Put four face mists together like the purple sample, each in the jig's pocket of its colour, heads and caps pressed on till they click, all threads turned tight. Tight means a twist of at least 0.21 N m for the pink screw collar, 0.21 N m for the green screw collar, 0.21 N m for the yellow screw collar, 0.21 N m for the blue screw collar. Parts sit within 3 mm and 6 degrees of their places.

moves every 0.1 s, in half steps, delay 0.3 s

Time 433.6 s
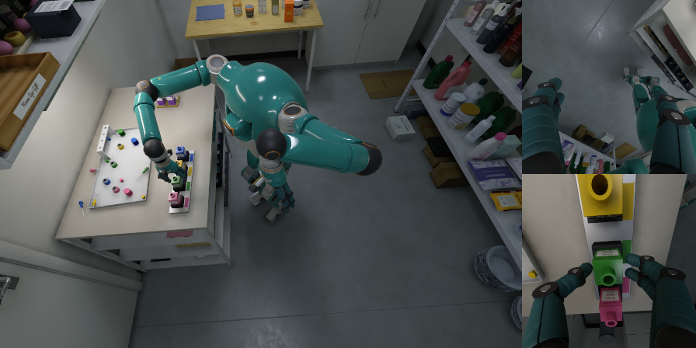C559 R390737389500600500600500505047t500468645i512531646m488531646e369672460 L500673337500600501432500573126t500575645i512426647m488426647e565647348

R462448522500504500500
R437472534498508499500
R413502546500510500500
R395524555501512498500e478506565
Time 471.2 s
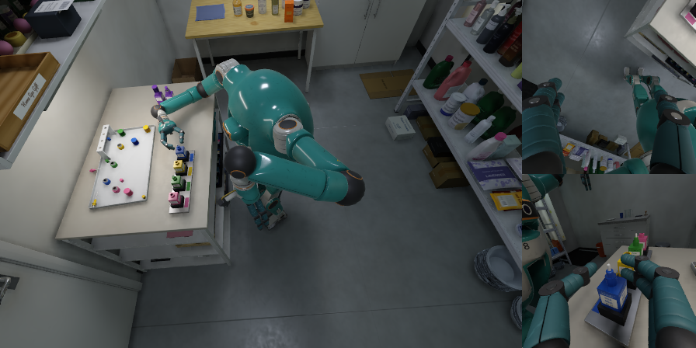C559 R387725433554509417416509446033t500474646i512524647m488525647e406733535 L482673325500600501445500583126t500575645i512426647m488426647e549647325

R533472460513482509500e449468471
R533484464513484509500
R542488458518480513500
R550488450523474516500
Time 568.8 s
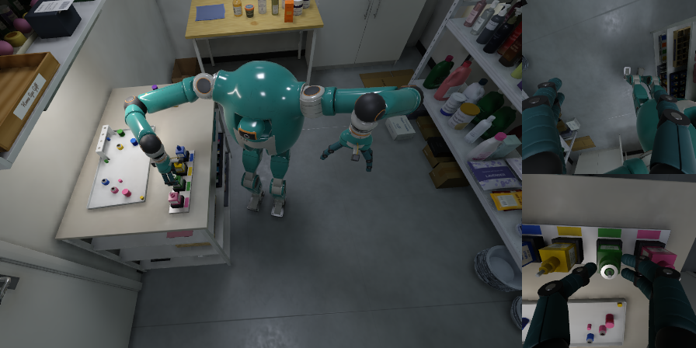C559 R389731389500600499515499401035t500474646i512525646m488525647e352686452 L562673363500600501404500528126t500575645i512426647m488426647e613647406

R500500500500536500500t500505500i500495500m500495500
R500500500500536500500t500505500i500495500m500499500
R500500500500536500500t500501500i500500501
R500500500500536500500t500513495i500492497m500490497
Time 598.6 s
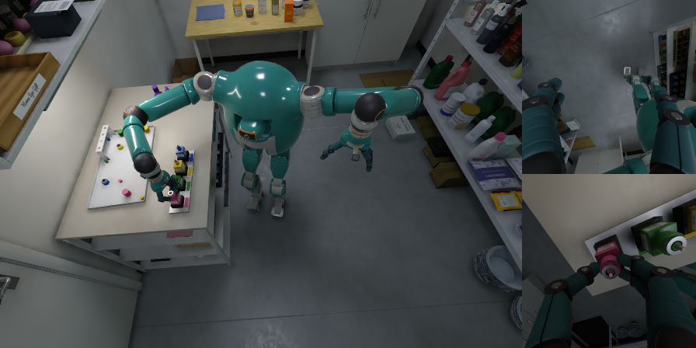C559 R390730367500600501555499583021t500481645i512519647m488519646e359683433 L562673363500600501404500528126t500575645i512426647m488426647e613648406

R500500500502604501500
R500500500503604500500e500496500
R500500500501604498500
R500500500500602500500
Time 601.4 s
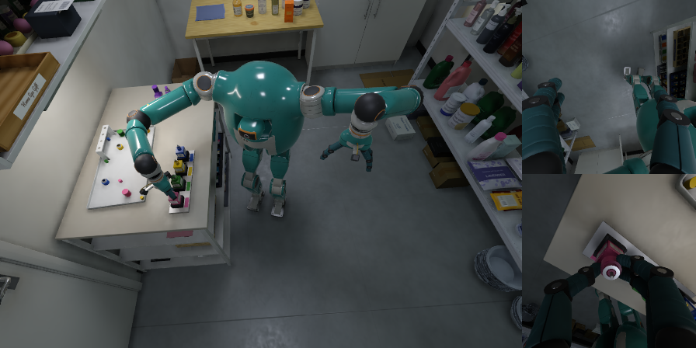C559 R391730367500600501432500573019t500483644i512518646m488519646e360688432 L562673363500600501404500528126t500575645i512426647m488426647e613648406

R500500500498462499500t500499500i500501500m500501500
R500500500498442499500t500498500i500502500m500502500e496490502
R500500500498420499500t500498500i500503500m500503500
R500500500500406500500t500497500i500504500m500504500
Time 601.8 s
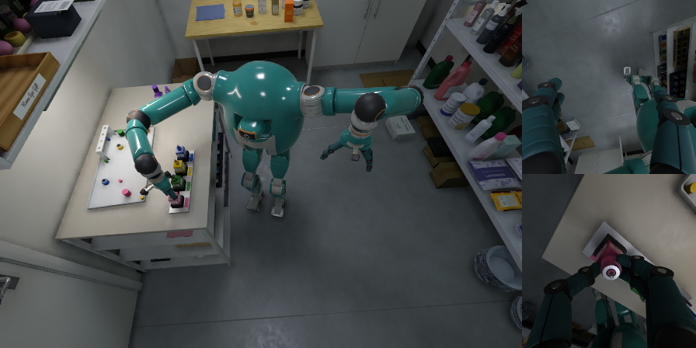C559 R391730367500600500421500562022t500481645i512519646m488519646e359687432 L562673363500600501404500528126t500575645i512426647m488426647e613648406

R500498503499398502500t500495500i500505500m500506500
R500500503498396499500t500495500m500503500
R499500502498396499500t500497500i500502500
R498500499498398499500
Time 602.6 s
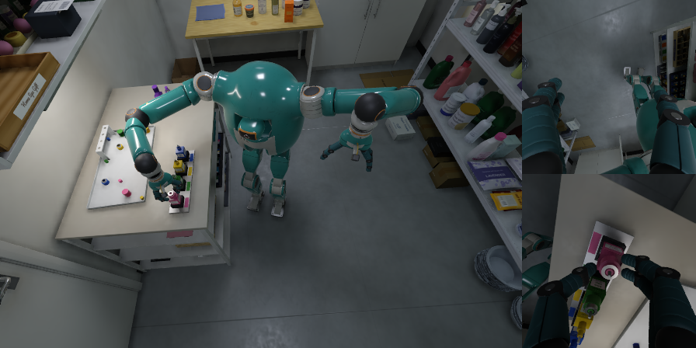C559 R391730367500600500422501437035t500474645i512525647m488525646e359686433 L562673363500600501404500528126t500575645i512426647m488426647e613648406

R498500499500396500500
R500502500500398500500
R500500500500398500500
R498498499498398499500
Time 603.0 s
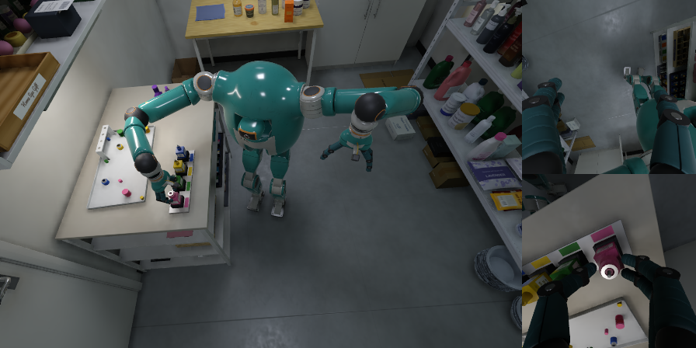C559 R390730368500600500499500400035t500474645i512525647m488525646e359684433 L562673363500600501404500528126t500575645i512426647m488426647e613648406

R498500499498396499500
R500500500497396500500
R500500500499396502500e500492500
R498500499500398500500
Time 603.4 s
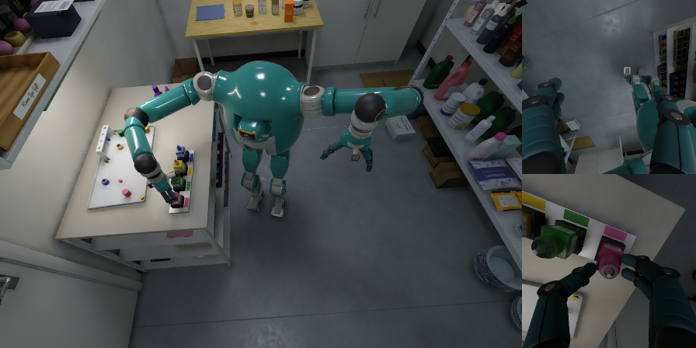C559 R390730367501600500562500421035t500474645i512525647m488525646e359684433 L562673363500600501404500528126t500575645i512426647m488426647e613648406

R498500499500398500500
R501502498500396500500
R501500498497398500500
R501500498497396500500
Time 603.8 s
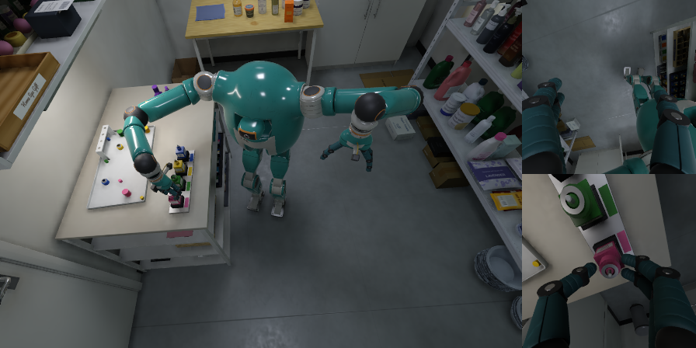C559 R390730367500600501600500497035t500474645i512525647m488525646e359683433 L562673363500600501404500528126t500575645i512426647m488426647e613648406

R500500500500398500500
R500500500500396500500e500492500
R501500498498396499500
R501498498498404499500
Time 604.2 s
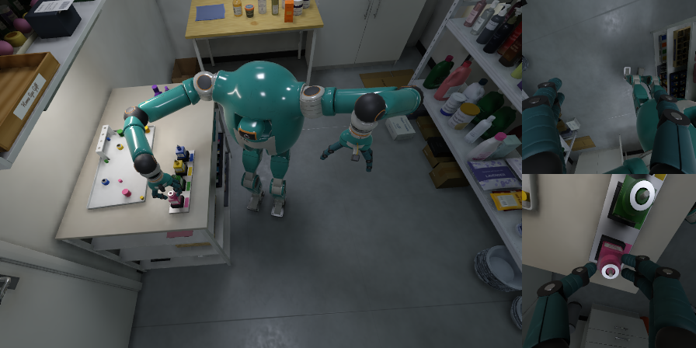C559 R390730367500600500580500560035t500474645i512525647m488525646e359684433 L562673363500600501404500528126t500575645i512426647m488426647e613648406

R502500501500438500500
R500500500
hold
hold
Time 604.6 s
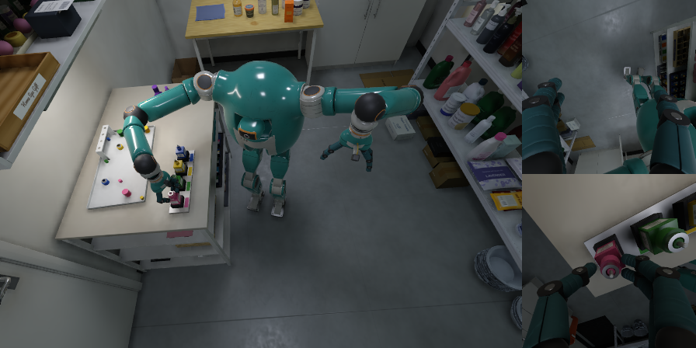C559 R390730367501600501521499598035t500474645i512525647m488525646e359683433 L562673363500600501404500528126t500575645i512426647m488426647e613647406

R499498502500516500500t500504500i500496500m500496500
R497496500500534500500i500495500
R497498500500552500500t500504500i500495500m500496500
R500500500500568500500t500504500i500495500m500496500
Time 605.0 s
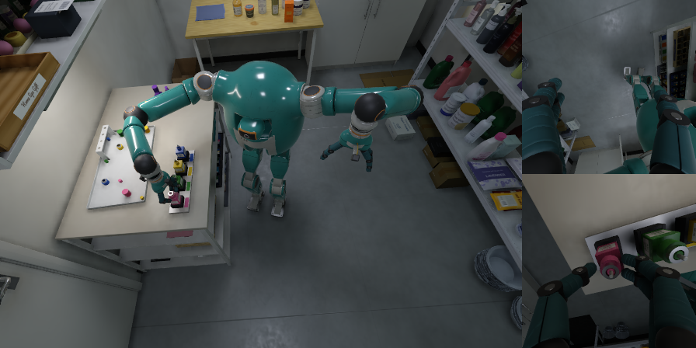C559 R390730367500600501518499598035t500474645i512525647m488525646e359683433 L562673363500600501404500528126t500575645i512426647m488426647e613647406

R500500500500580500500t500504500i500495500m500496500
R500500500502590501500t500504500i500495500m500499500
R499500502502596501500t500505498i500496498m500496498e498496499
R499500502500596500500t500518493i500487495m500486495
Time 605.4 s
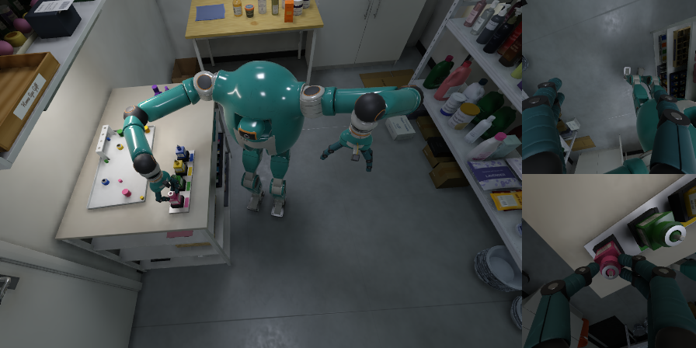C559 R390730367500600500558500581024t500479645i512519647m488521646e359683433 L562673363500600501404500528126t500575645i512426647m488426647e613647406

R500500500501594498500t500527486i500479490m500477491
R500498500501596498500m500479492
R499500502502596501500t500527486i500478491m500478491
R499500502502596501500m500477491
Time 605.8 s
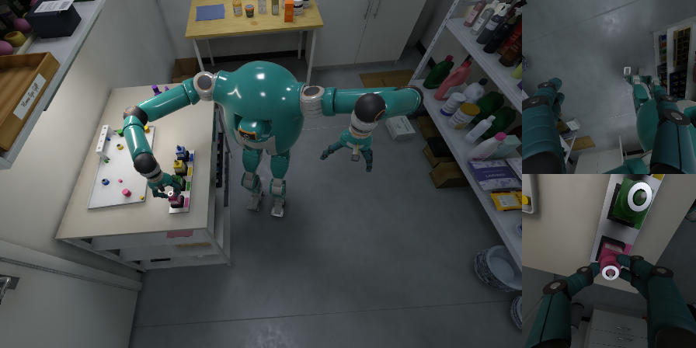C559 R390730367500600500597500525020t500481645i512517646m488520646e358683434 L562673363500600501404500528126t500575645i512426647m488426647e613648406

R502500501500596500500t500527486i500477490
R502500501500592500500t500528486m500476491
R500500500501572498500t500528485i500476490m500476490e500496500
R500500500501550498500t500529485m500475490
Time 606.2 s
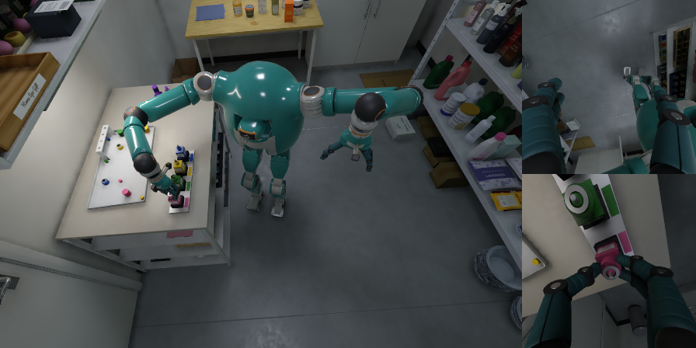C559 R390730367500600500589500454019t500482644i512517646m488519646e358684434 L562673363500600501404500528126t500575645i512426647m488426647e613648406

R500498500500538500500t500529484i500475489m500475489
R500500500502536501500m500474489
R500500500502536501500
R500500500500536500500
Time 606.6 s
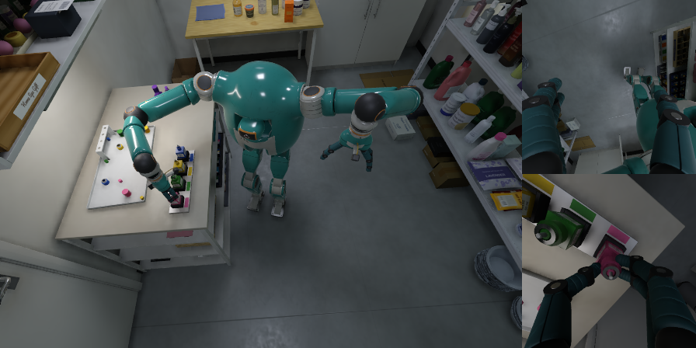C559 R390730368501600500554500416019t500482644i512517646m488519646e358684434 L562673363500600501404500528126t500575645i512426647m488426647e613648406

R502500501500536500500
R500500500500536500500
R500500500500536500500
R500500500500538500500
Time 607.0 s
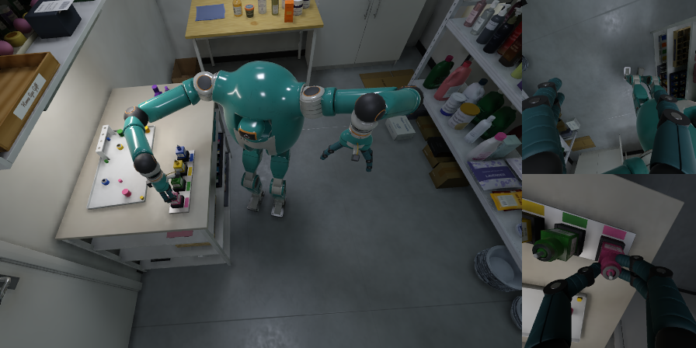C559 R390730368500600500529500404019t500482644i512517646m488519646e358684434 L562673363500600501404500528126t500575645i512426647m488426647e613648406

R502500501500538500500
R502500501500536500500
R500500500500536500500
R500500500503536500500
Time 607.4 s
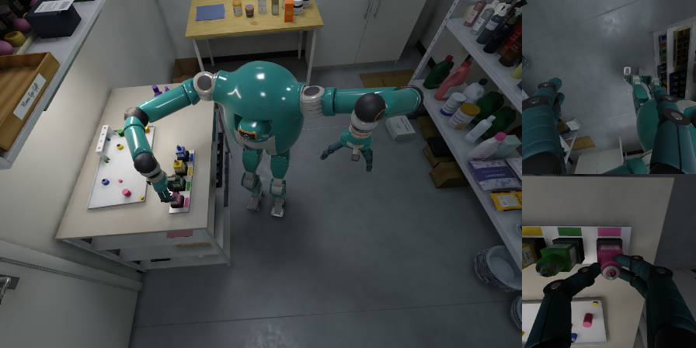C559 R390730368500600500505500400019t500482644i512517646m488519646e358684434 L562673363500600501404500528126t500575645i512426647m488426647e613648406

R500500500503536500500
R500500500500536500500
R500498500500538500500
R500498500500538500500
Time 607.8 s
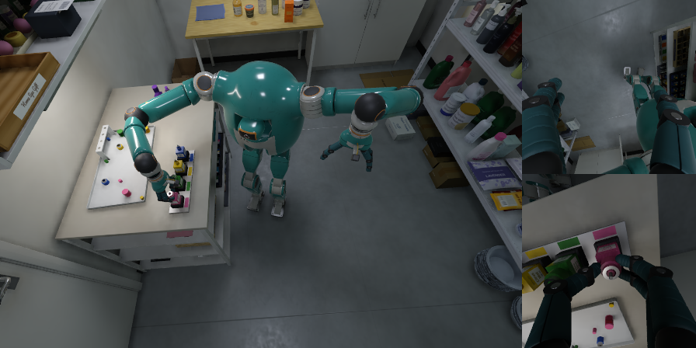C559 R390730368500600501474501403019t500482644i512517646m488519646e359685433 L562673363500600501404500528126t500575645i512426647m488426647e613648406

R500500500500536500500
R500500500500536500500
R500500500500536500500e500494500
R500500500500536500500
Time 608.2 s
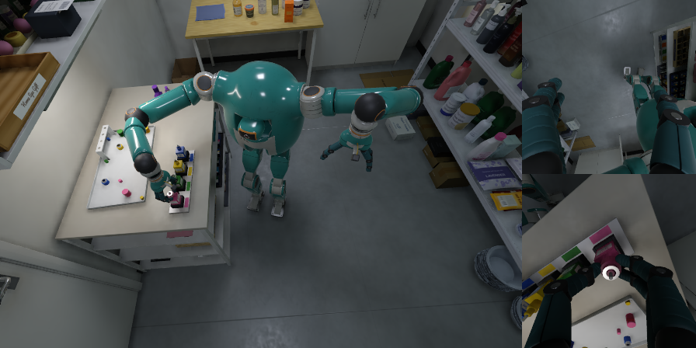C559 R390730368500600500451500413019t500482644i512517646m488519646e359685433 L562673363500600501404500528126t500575645i512426647m488426647e613648406

R500498500500538500500
R500500500500538500500
R500500500500536500500
R500500500502536501500
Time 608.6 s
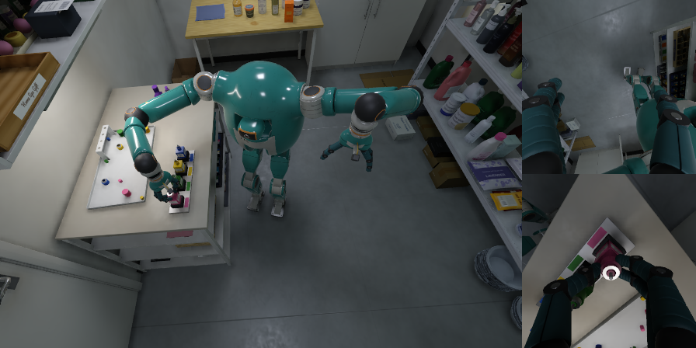C559 R390730367500600500427500432019t500482644i512517646m488519646e359685434 L562673363500600501404500528126t500575645i512426647m488426647e613648406

R500500500503528500500
R500500500501518498500i500479490m500473487
R499500502500514500500
R499500502500512500500
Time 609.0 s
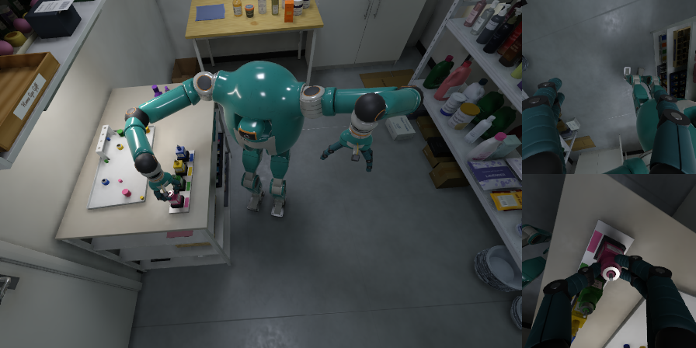C559 R391730367500600500413500450018t500482644i512514646m488520646e359685433 L562673363500600501404500528126t500575645i512426647m488426647e613648406

R499500502500512500500i500481491m500472487
R499500502500514500500
R499500502500514500500
R500500500500498500500
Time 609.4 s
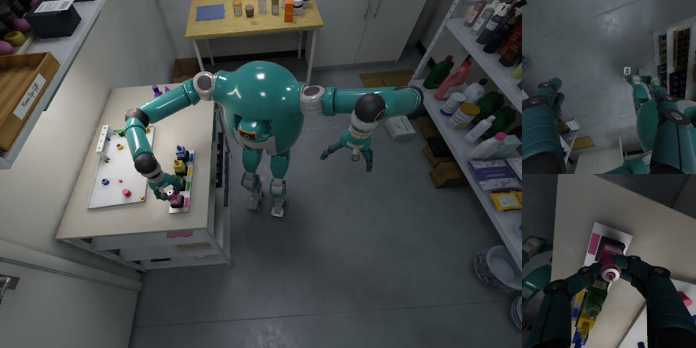C559 R391730367500600500409500459017t500482644i512513645m488521646e359685433 L562673363500600501404500528126t500575645i512426647m488426647e613648406

hold
hold
hold
hold
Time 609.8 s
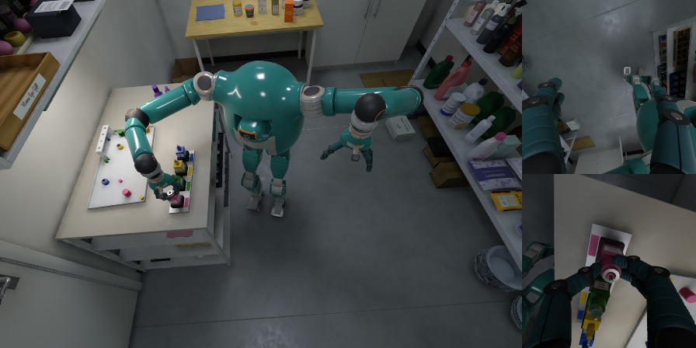C559 R391730367500600500408500461017t500483644i512513645m488521646e359686433 L562673363500600501404500528126t500575645i512426647m488426647e613648406

Rt500522489i500486494m500477491
Rt500508497i500495498m500492498
Rt500499500i500501500m500501500
Rt500498500i500502500m500502500
Rt500497500i500503500m500503500
Rt500497500i500504500m500504500
Rt500494501i500510501m500505500
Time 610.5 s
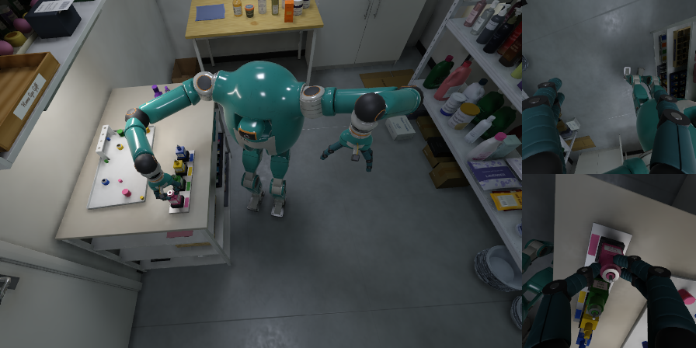C559 R391730367500600500408500461022t500480644i512515646m488523646e359685433 L562673363500600501404500528126t500575645i512426647m488426647e613648406

Ri500510501m500501500
R500500500t500496501i500507501
Rm500499500
Ri500501500
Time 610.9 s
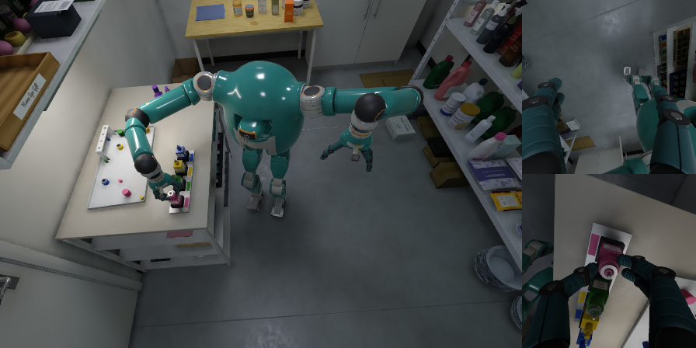C559 R391730367500600500408500461033t500475645i512523646m488527647e359686433 L562673363500600501404500528126t500575645i512426647m488426647e613648406

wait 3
R498480503
R491460509500498500500
R477460518500490500500
R461476531500480500500
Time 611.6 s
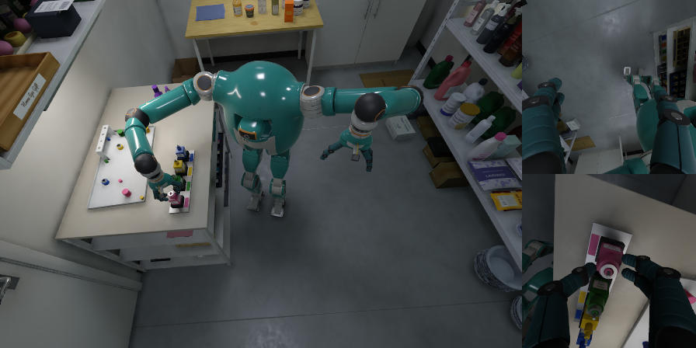C559 R390729367500600500408500461036t500473646i512526647m488526647e359685433 L562673363500600501404500528126t500575645i512426647m488426647e613648406

R442498547498466499500
R424516559498454499500
R410528568498440499500
R401532570497428500500
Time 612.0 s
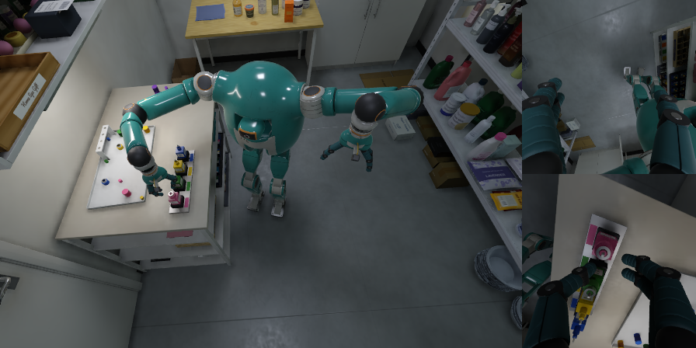C559 R382723374500600500415500448036t500473646i512526647m488526647e355681442 L562673363500600501404500528126t500575645i512426647m488426647e613648406

R394534562496420499500
R390536552496416499500
R387536542496414502500
R386534537495416504500e500482534
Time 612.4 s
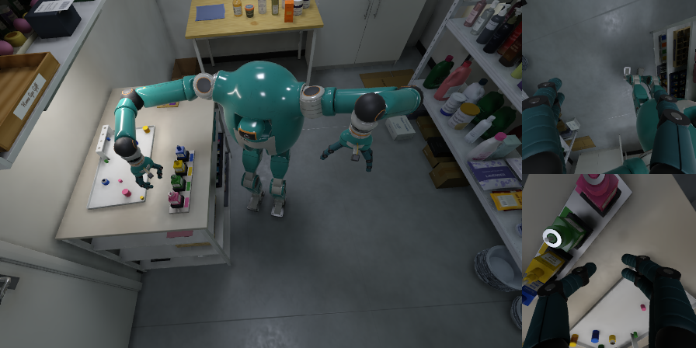C559 R364729387501600499445499417036t500473646i512526647m488526647e349676463 L562673363500600501404500528126t500575645i512426647m488426647e613648406

R382536532495420504500
R381534526495424504500
R389536522498432503500
R404528515498444503500
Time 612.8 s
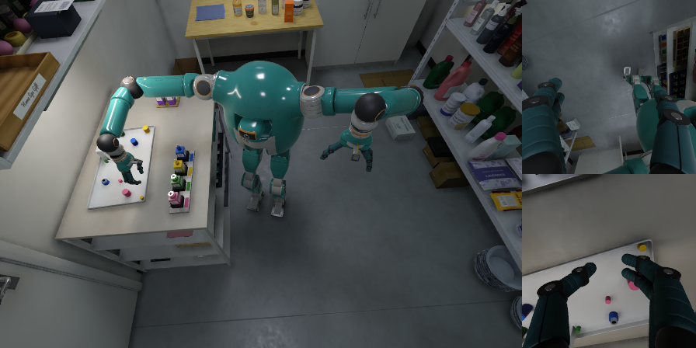C559 R336737396502600496511496401036t500473646i512526647m488526647e349673471 L562673363500600501404500528126t500575645i512426647m488426647e613647406

R427522510498462503500
R449514506499476502500
R473506503500488503500
R493502500500496503500
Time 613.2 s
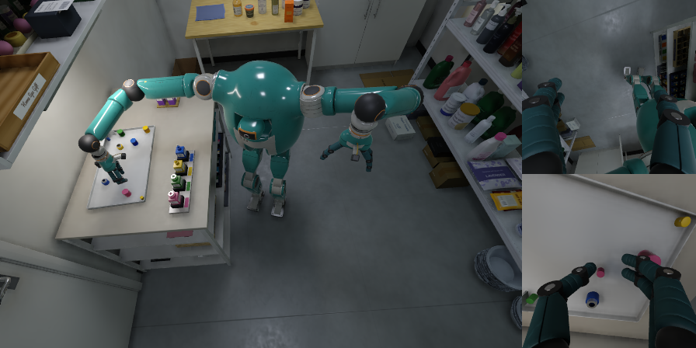C559 R315744400504600496550494413036t500473646i512526647m488526647e349680468 L562673363500600501404500528126t500575645i512426647m488426647e613647406

hold
R500500500
hold
hold
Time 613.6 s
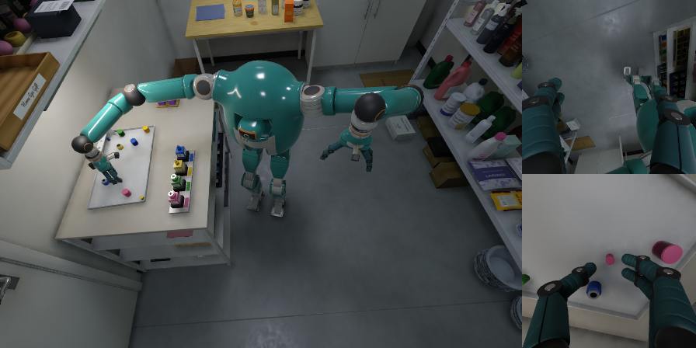C559 R312745400503600496555495416036t500473646i512526647m488526647e349681466 L562673363500600501404500528126t500575645i512426647m488426647e613647406

hold
R500514500t500505500i500495500m500495500
R500530500498500499500
R500534500t500505500i500495500m500495500
R500528500t500505500i500495500m500495500
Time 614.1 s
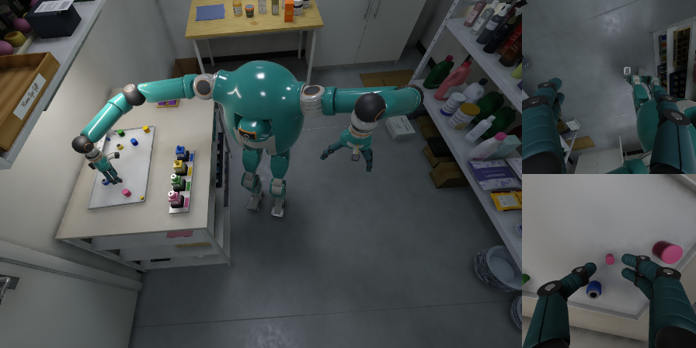C559 R311747400503600496555495416032t500475646i512524647m488524647e349681466 L562673363500600501404500528126t500575645i512426647m488426647e613647406

R500516500t500501500i500499500m500499500
Rt500505498i500497499m500497499
R500504500t500508497i500495498m500495498
Rt500508497i500494498m500494498
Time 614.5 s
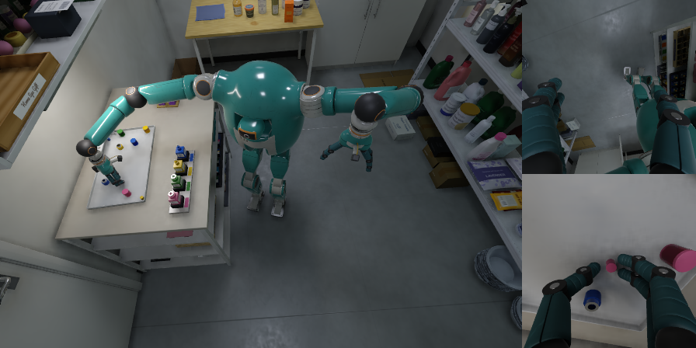C559 R311751400503600495555494416023t500480645i512519647m488519647e349684465 L562673363500600501404500528126t500575645i512426647m488426647e613647406

Ri500495499m500495499
Rt500503500
R500500500t500494503i500504502m500504502
R500502500t500497502i500502501m500502501
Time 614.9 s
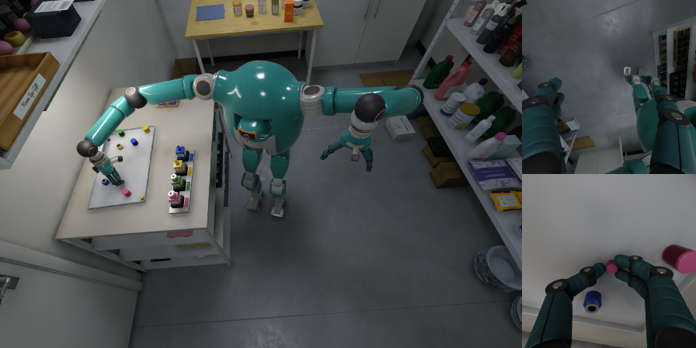C559 R311752400503600495555494416010t500488642i512514645m488514645e349684465 L562673363500600501404500528126t500575645i512426647m488426647e613647406

Rt500502500i500498500m500498500
Rt500495502i500501501m500501501
R500504500t500494502
Rt500492503
Rt500492503
R499504502t500501502i500495500m500495500
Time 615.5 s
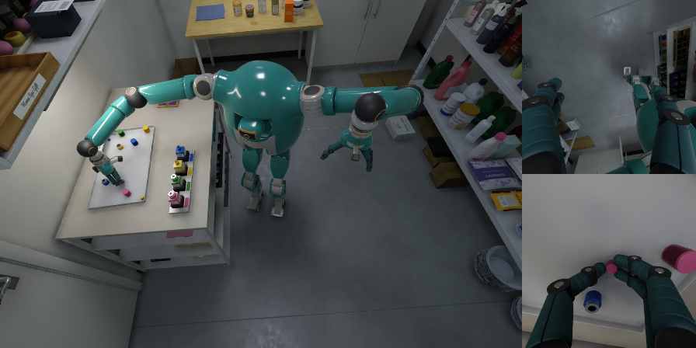C559 R311752400503600495555494416012t500487644i512515646m488515646e349684465 L562673363500600501404500528126t500575645i512426647m488426647e613647406

R498502503t500503501
R499500502t500504501i500494500m500494500
Rt500504500i500494500m500494500
Rt500501499i500498499m500499499
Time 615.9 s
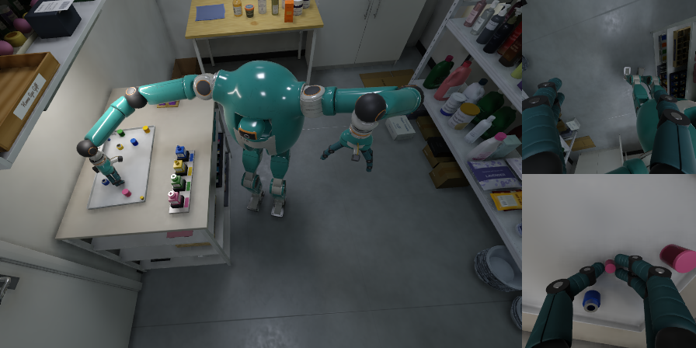C559 R311751400503600495555494416010t500487645i512513647m488513647e349684465 L562673363500600501404500528126t500575645i512426647m488426647e613647406

Rt500504498i500497498m500497498
Ri500498498
Rt500505498i500497499
hold
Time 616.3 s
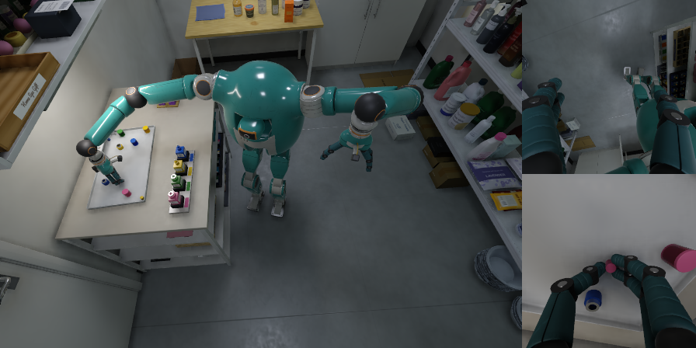C559 R311751400503600495555494416007t500487646i512511647m488511647e349684465 L562673363500600501404500528126t500575645i512426647m488426647e613647406

hold
R511486495500498500500
R527468490500492500500
R549460479500480500500
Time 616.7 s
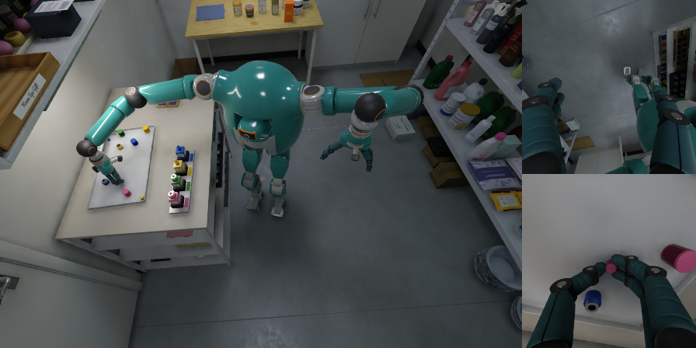C559 R311751400503600495555494416006t500488645i512511647m488511646e349684465 L562673363500600501404500528126t500575645i512426647m488426647e613647406

R572458468502470501500
R591458462502458501500
R603456455500448500500
R608458454500442500500e501490478
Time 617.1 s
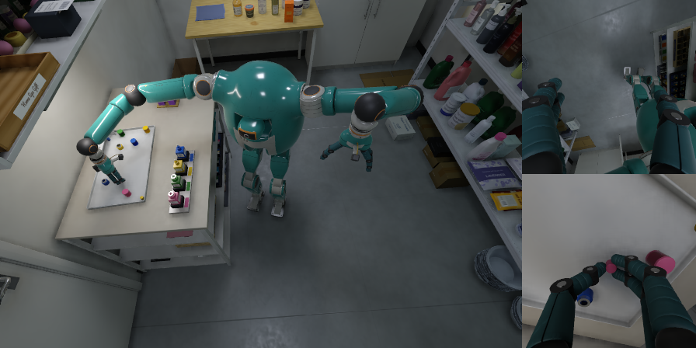C559 R319745397503600496563495422006t500488645i512511647m488511646e349680467 L562673363500600501404500528126t500575645i512426647m488426647e613647406

R606458455500438500500e503494465
R607458456501436498500
R607452453501436498500
R608458454501436498500
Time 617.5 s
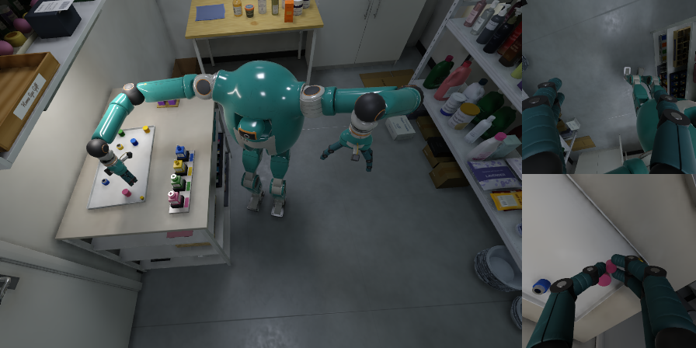C559 R342736388503600498588496453006t500488645i512511647m488511646e349679462 L562673363500600501404500528126t500575645i512426647m488426647e613648406

R607456453500438497500
R604458456500444497500
R603460458500450497500e524492424
R591468462501460498500e525480434
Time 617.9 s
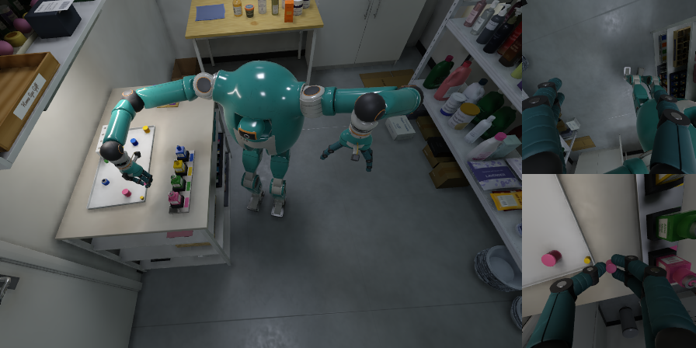C559 R365726378504600500600496500006t500488645i512511647m488511646e352680449 L562673363500600501404500528126t500575645i512426647m488426647e613647406

R574480469501470498500e524486446
R549494479498482499500
R528510488
R512510494501498498500
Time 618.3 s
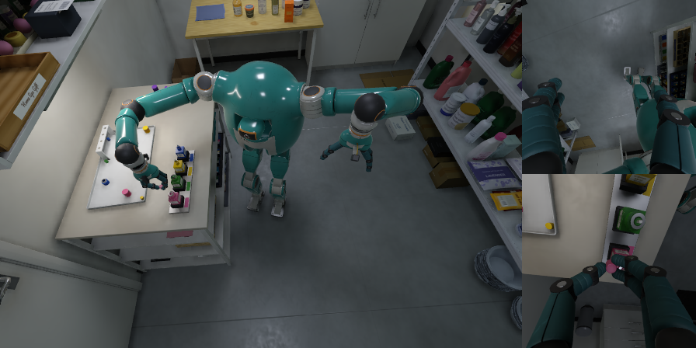C559 R387718369505600502593495536006t500488645i512511647m488511646e358678434 L562673363500600501404500528126t500575645i512426647m488426647e613648406

R503504500
hold
hold
hold
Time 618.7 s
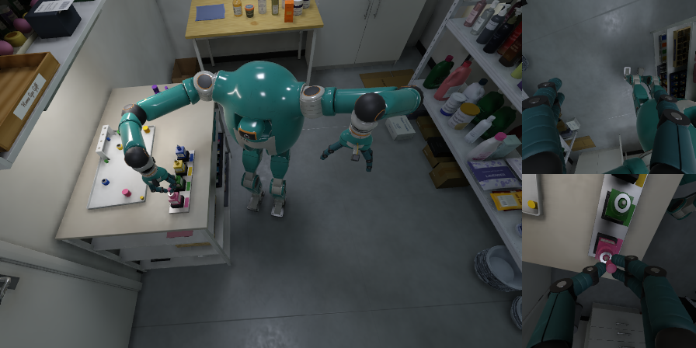C559 R391719367505600503592494539006t500488645i512511647m488511646e359679432 L562673363500600501404500528126t500575645i512426647m488426647e613648406

R492506501
R486510502498500499500
R490510500
R497508498
R502508497
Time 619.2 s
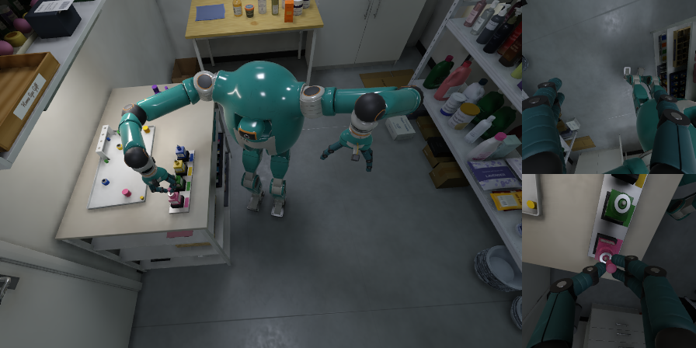C559 R390720368506600503592494539006t500488645i512511647m488511646e359680433 L562673363500600501404500528126t500575645i512426647m488426647e613648406

R502506497
R501506498
R501506498
hold
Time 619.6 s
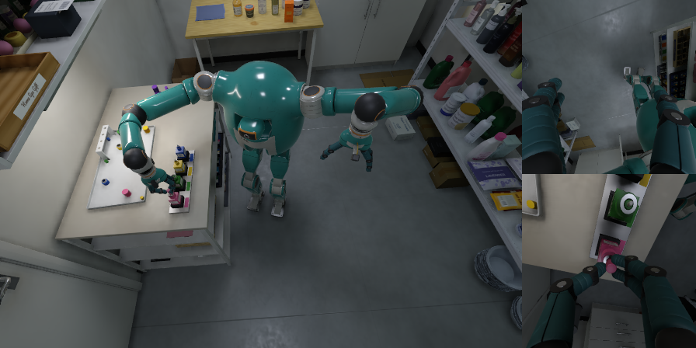C559 R390722367506600502592494539006t500488645i512511647m488511646e359680433 L562673363500600501404500528126t500575645i512426647m488426647e613648406

hold
R499504502501548498500t500505498i500496498m500496499
R500506503503598500500t500507498i500494498m500494499
R500508503502616501500m500494498
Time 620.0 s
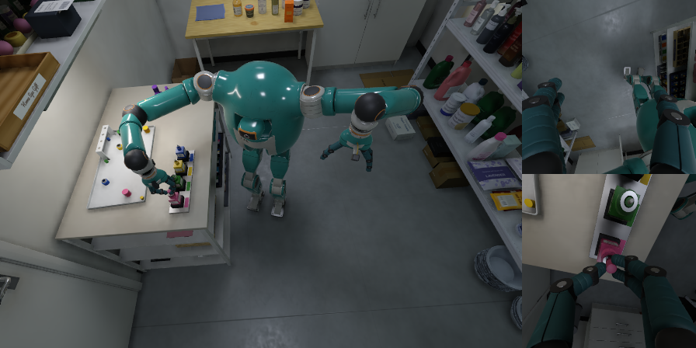C559 R390722367506600502592494539006t500488645i512511647m488511646e359681433 L562673363500600501404500528126t500575645i512426647m488426647e613648406

R500508503500616500500t500507497
R502508504501616498500t500507497
R503508502501618498500e496496509
R502510501503618500500e497494505
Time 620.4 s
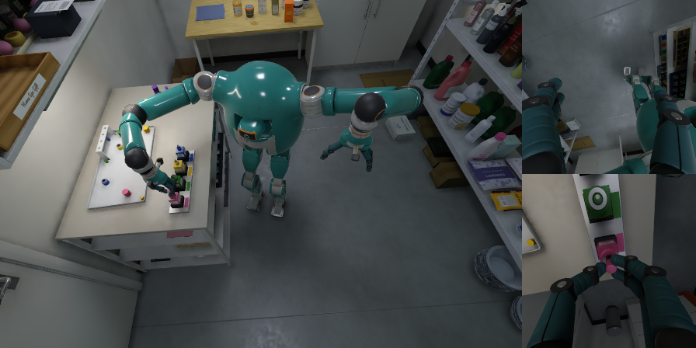C559 R390723368506600497593494463005t500489645i512510646m488510647e357681435 L562673363500600501404500528126t500575645i512426647m488426647e613648406

R502510501503618500500
R504510501502618501500
R504508498500610500500
R503510500500570500500
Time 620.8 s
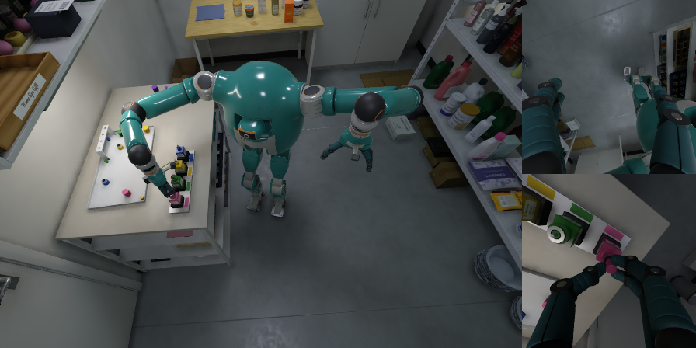C559 R390723368502600494532494405004t500489645i512510646m488510646e357680437 L562673363500600501404500528126t500575645i512426647m488426647e613648406

R501510498500526500500
hold
hold
R501508498503546500500
